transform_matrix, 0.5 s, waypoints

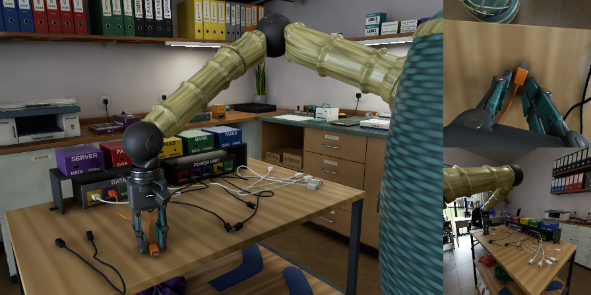R 661 68 22, 0 -1 -100, 55 83 -1, 32. Base. Camera 132 565 398, 54 -81 -23, -84 -55 -2
matrix: -0.834 0.552 -0.002 0.661 0.552 0.834 -0.008 0.068 -0.002 -0.008 -1.000 0.022; gripper: 0.032
base: 0.000 0.000 0.000

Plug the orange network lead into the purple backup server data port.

matrix: -0.834 0.552 -0.001 0.660 0.552 0.834 -0.007 0.068 -0.003 -0.007 -1.000 0.017; gripper: 0.001
base: 0.000 0.000 -0.001
